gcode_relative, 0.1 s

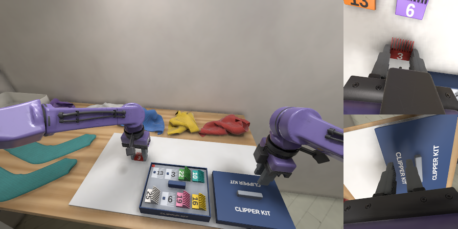R 380 -300 92, 0 0 -100, -98 20 0, 23. L 540 101 20, 0 0 -100, -20 -98 0, 40. Base. Camera 137 -6 520, 80 -5 -59, -6 -100 0

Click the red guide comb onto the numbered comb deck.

T2 G91 G1 X0.0 Y0.0 Z6.0 A0.0 B0.0 C0.0 S34.6
